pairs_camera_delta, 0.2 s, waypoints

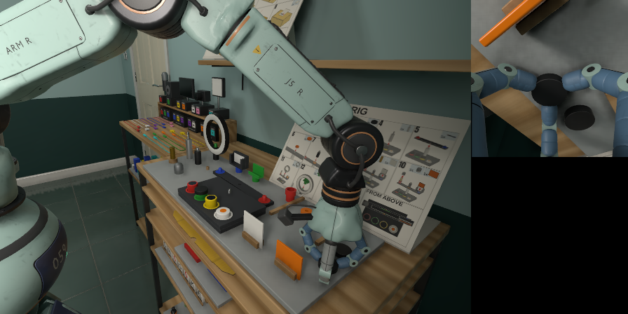R 175 210 479, -1 94 35, 46 -31 83, 30, tips 0 -23 132, 20 11 131, -20 12 131. Base. Camera 1195, 1 -94 -35

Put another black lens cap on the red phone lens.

position x=-10 y=-37 z=-6 rotation rx=-0.1 ry=-0.4 rz=-0.1 grip=-15 thumb thumb_x=+0 thumb_y=+13 thumb_z=-8 index index_x=-20 index_y=-11 index_z=-14 middle middle_x=+20 middle_y=-12 middle_z=-15 | base forward=+0 left=+0 turn_left=+0.0
